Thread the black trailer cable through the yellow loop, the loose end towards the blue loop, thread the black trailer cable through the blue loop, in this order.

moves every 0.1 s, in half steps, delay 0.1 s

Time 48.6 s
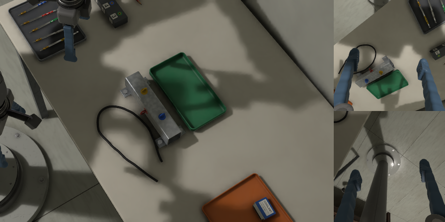C564 R426792372500600500481500402124e389744299 L461797448500600500518500598124e448751528

hold
L503504495500494500500
L510510490500486500495
L522520477500466500500
L535534462500446500494
L550548447500424500500
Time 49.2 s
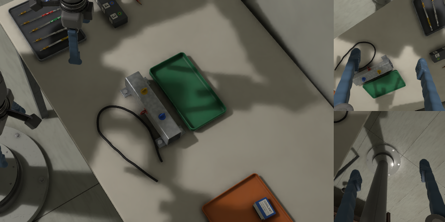C564 R426792372500600500481500402124e389744299 L464800444500600500502500600113e450753524

L562560432500408500494
L568566425500396500500e530562418
L572570422500388498494e527568413
L574572422500386498500e520570410
L575574419500384498494e516556409
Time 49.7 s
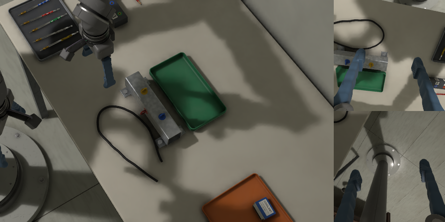C564 R426792372500600500481500402124e389744299 L479814429499600500432499574101e456765507

L575574419500384498500e511546406
L575572419499384496494e509534404
L574572422501388496500e505530403
L572572422499390496495e500526400
L565572429499400496500e495524405
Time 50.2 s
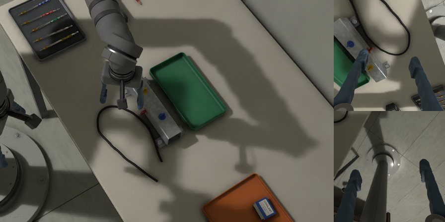C564 R426792372500600500481500402124e389744299 L495829412498600501400498498084e458772486

L559570439499414496496e492522414
L545564452499432496500
L534558465499450496500
L522546477499468496500e491516465
L516532487500480498500e496506480
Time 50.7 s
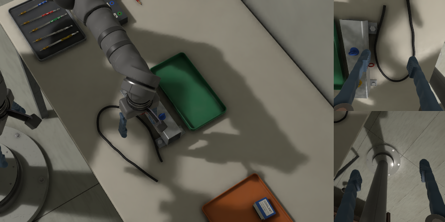C564 R426792372500600500481500402124e389744299 L504843402499600501413499450080e456777470

Le498498492
L505508497498496498500
hold
hold
hold
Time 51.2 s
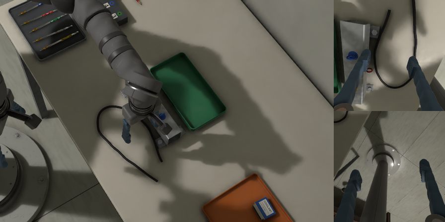C564 R426792372500600500481500402124e389744299 L505845401500600500416500446080e456777469

L500508498
L501516496
L501532494
L501544496
L502554498
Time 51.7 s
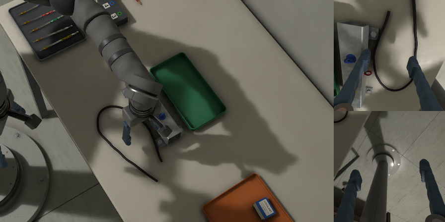C564 R426792372500600500481500402124e389744299 L505848400500600499416500446080e455778468

L502554498
L500546498
L498538498
L498526498
L495518497
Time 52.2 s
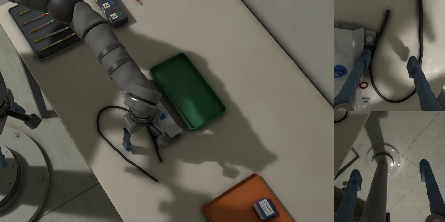C564 R426792372500600500481500402124e389744299 L506859400500600500416500446080e454783465

L493512495
hold
hold
hold
L498506498
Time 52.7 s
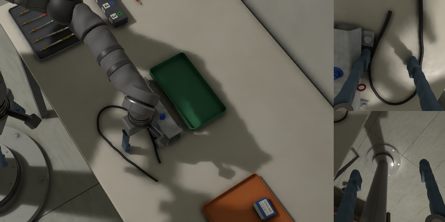C564 R426792372500600500481500402124e389744299 L505860400501600500416501446081e453785465

L500504498
L504504499
L506504501
L506506501
L504508499
hold
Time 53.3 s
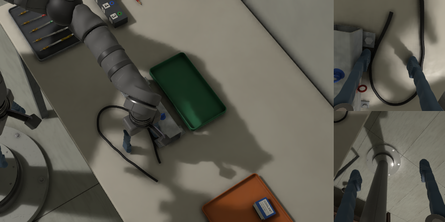C564 R426792372500600500481500402124e389744299 L506860400500600500416500446080e453785464

hold
L500502500
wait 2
L500500500500500500470
L500500500500500500460
L500500500500500500460
L500502500500500500460
L500502500500500500464
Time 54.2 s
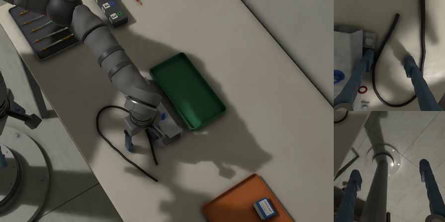C564 R426792372500600500481500402124e389744299 L506861400500600500416500446042e453785464

hold
hold
L500500502
L498502511
L498502521
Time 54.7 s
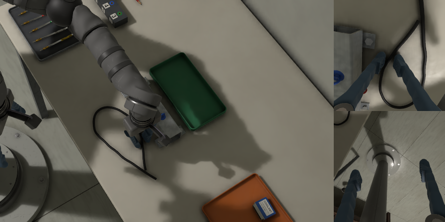C564 R426792372500600500481500402124e389744299 L506861400500600500416500446018e453785464

L498504519
L499506513
L499506504
hold
L500506502500500502482
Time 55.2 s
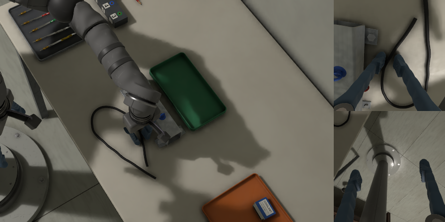C564 R426792372500600500481500402124e389744299 L506861402500600500415500447018e453785467

hold
hold
hold
hold
L498504498
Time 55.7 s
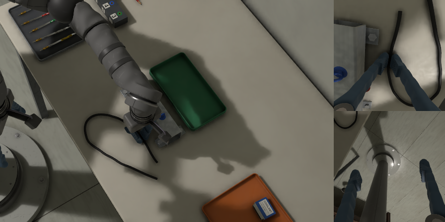C564 R426792372500600500481500402124e389744299 L506862403500600500416500446005e453785467

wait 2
L496496503
L495488507
L495468517
L495450526
L494436540
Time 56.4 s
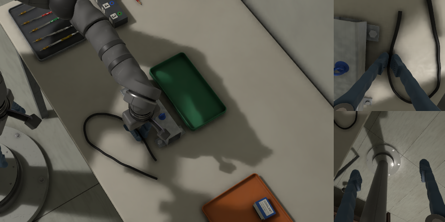C564 R426792372500600500481500402124e389744299 L505857405500600500415500447005e455783471

L488432551500500500500
L485430566
L482432581498500500500e506476601
L481440594
L478448603
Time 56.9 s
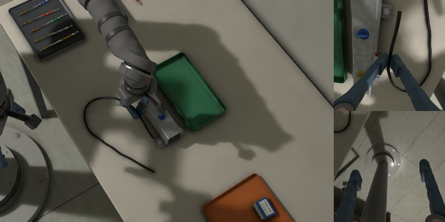C564 R426792372500600500481500402124e389744299 L502843420502600499416501447005e457778491

L477464607500498502500
L476476609
L476492611500498500500
L476500609498500500500
L477508605
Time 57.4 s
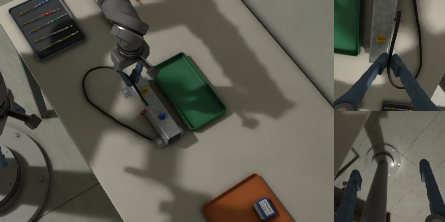C564 R426792372500600500481500402124e389744299 L497838443502600498416501446005e452775515

L479512598
L482520581
L486526560500498500500
L493532534
L497534517
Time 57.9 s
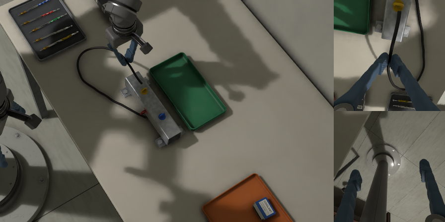C564 R426792372500600500481500402124e389744299 L493842459502600497416500445005e445776530

L499528506
L500520502
L500512500
hold
hold
